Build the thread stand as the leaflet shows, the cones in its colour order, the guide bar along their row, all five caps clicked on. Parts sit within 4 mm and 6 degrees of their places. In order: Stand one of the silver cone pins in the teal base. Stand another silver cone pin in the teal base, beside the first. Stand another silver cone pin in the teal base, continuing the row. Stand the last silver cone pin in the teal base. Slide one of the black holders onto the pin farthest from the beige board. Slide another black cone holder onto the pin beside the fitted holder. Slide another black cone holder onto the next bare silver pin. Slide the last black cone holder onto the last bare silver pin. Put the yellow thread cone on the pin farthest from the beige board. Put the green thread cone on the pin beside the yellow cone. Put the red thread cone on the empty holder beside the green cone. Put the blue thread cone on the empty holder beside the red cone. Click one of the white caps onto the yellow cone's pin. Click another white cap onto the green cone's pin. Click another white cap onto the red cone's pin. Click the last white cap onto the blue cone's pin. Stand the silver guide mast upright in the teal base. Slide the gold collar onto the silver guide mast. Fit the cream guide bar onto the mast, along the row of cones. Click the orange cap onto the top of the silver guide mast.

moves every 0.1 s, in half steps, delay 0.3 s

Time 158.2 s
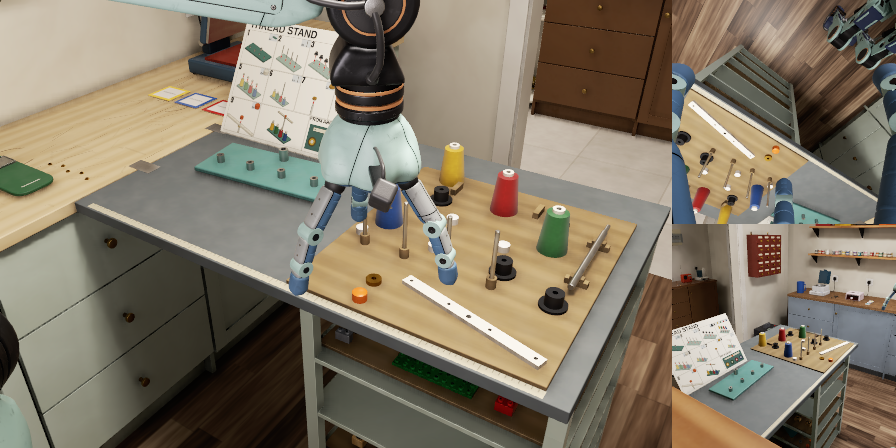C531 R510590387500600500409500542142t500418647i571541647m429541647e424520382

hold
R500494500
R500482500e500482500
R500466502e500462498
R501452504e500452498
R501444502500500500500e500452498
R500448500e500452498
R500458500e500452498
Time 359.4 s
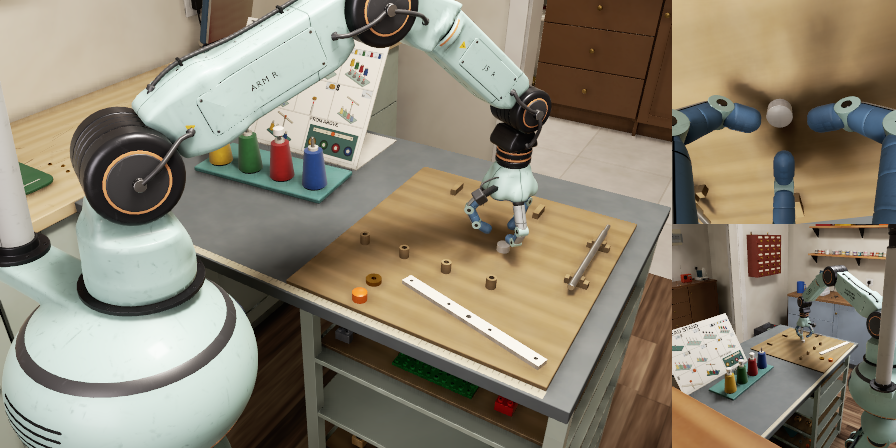C531 R577663506499600500477500597040t500472632i524514632m476514633e513550474

R502502500t500505501i496498501m504497500
R502516500
R501530502t500504500i496498500m505497500
R500532502t500503500i495497500m505498500
R500524500t500503500i495497500m505498500
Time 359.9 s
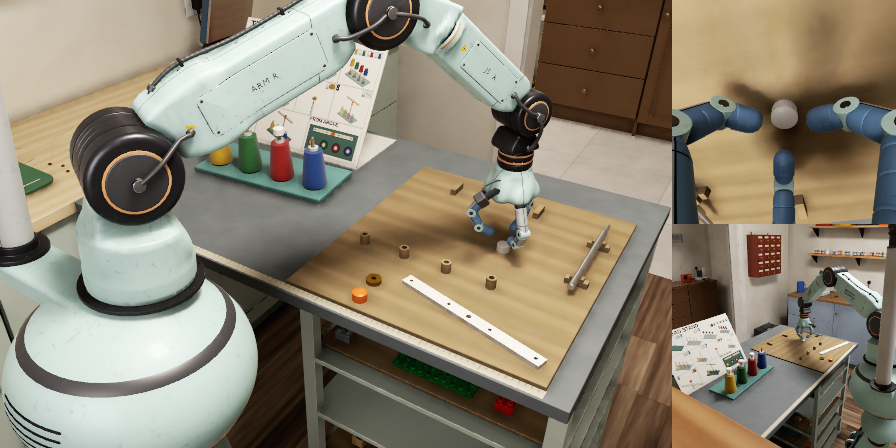C531 R577664506500600500477500597036t500475633i523513633m478513633e513551474

R500512500t500503500i495497500m505498500
Rt500503500i495497500m504497500
Rt500504500i495497500m504497500
Rt500502498i496498497m504498497
Rt500507494i489494491m511494491
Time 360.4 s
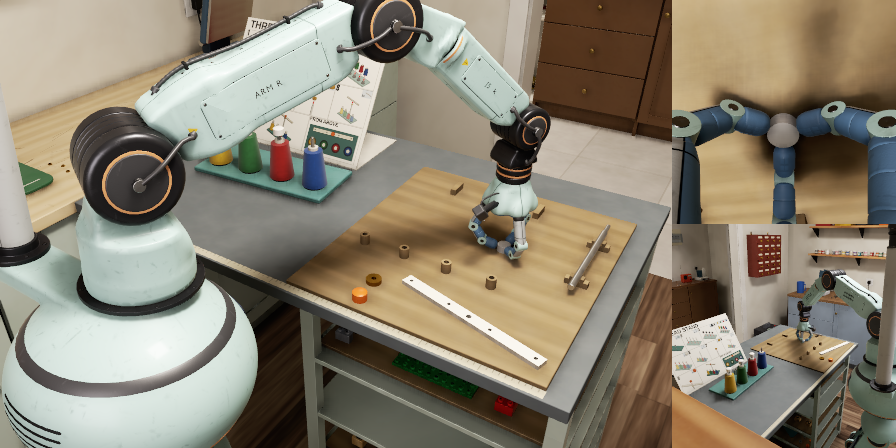C531 R578670506500600500477500597022t500480633i516509633m484509633e515556475

Rt500512491i483490485m518490485
Rt500514491i481489485m519489485
Ri482489486
hold
hold
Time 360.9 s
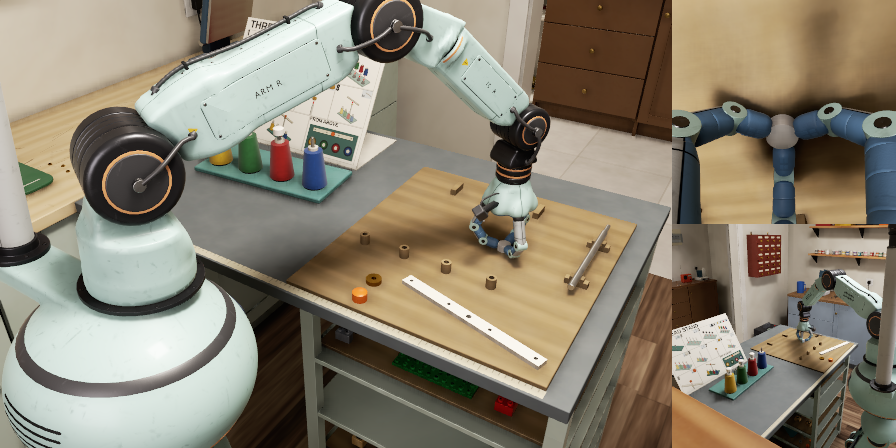C531 R578670506500600500477500597018t500481631i514508632m486508632e515556475

R483480510500502500500
R463460526500504500500
R436450546500508500500
R411450561500510500500
R401450571500514500500
R397454572500518502500
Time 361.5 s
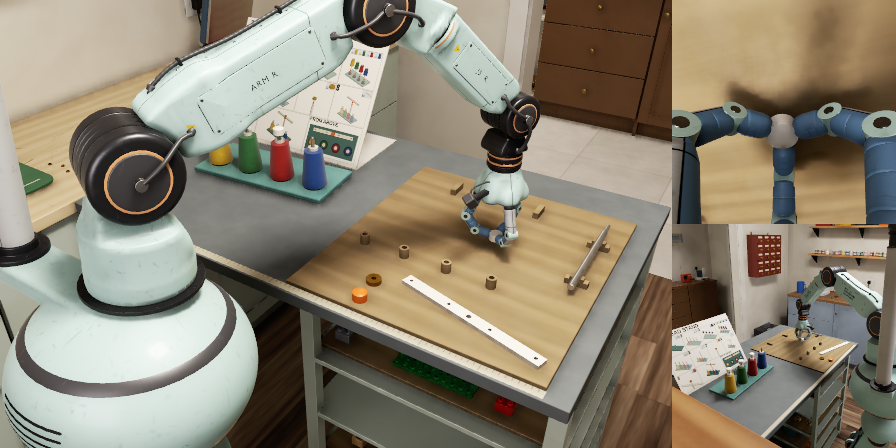C531 R572664510500600500479500598018t500481632i514508632m486508632e512551476

R397458572500518502500
R399460571500520502500
R398462573501522502500
R397464572501522502500
R397464572500520502500
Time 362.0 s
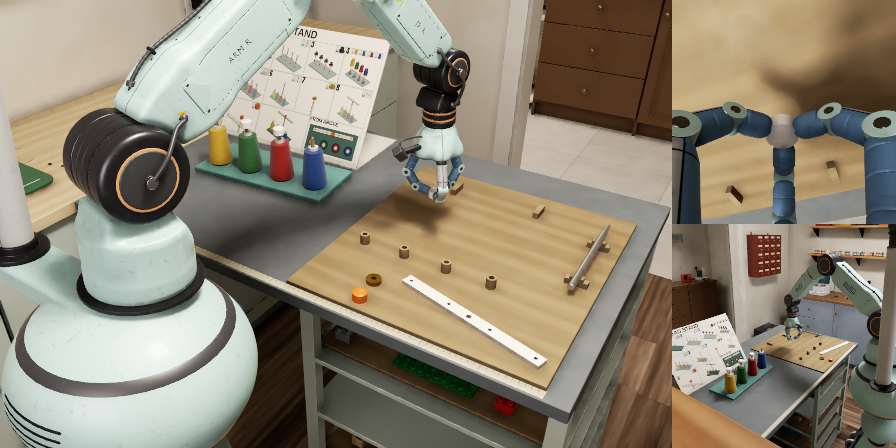C531 R544652529501600500494500600018t500481632i514508632m486508632e495535484

R396466574500520502500
R397468572502520500500
R397470572502518500500
R394472574500514502500
R399480571500512502500
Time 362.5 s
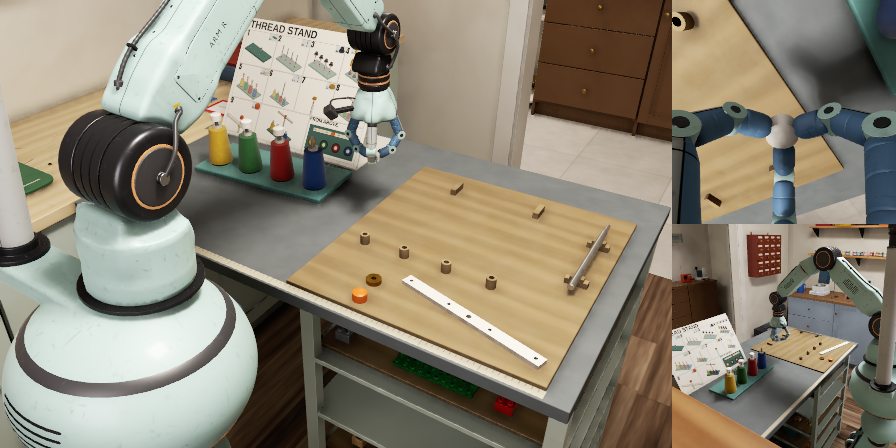C531 R516642549501600499515500599018t500481632i514508632m486508632e479527491

R416492558501510502500
R441502541501506502500
R468504523
hold
hold
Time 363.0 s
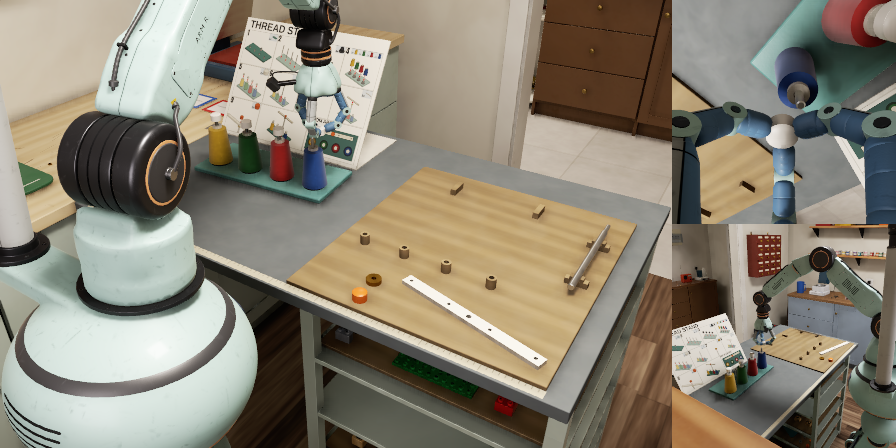C531 R490637566500600499527500596018t500481632i514508632m486508632e465527498

hold
hold
hold
R500502500500500498500
R500506500
R499506498502500499500
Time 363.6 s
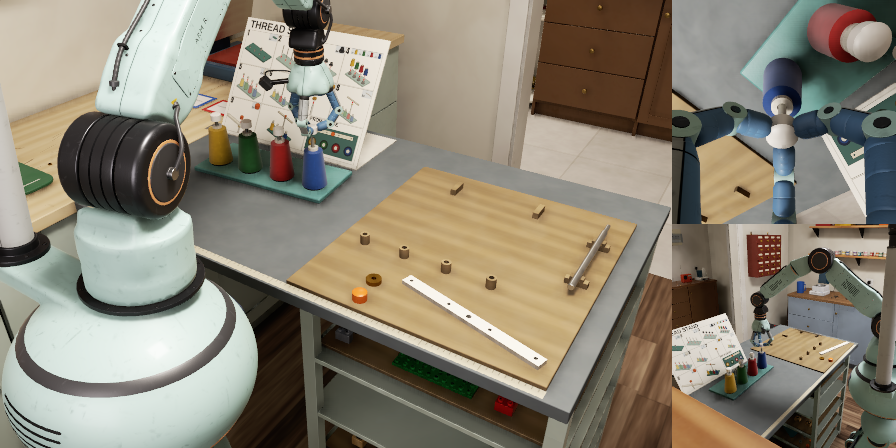C531 R487637568500600500527500596018t500481632i514508632m486508632e463528500

R499506498502500499500
R500504500
R500506500
R500506500
R500508500
